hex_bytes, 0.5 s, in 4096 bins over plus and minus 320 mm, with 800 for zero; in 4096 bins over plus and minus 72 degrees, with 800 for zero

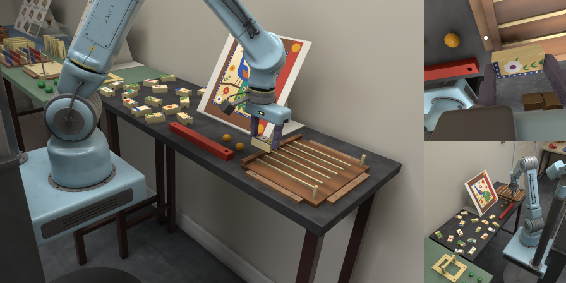R 122 364 779, -1 100 0, 68 1 -73, 55. Base. Camera 443, 2 45 90, 100 -4 0

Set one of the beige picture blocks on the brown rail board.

7EE8758208008008005FA800800800
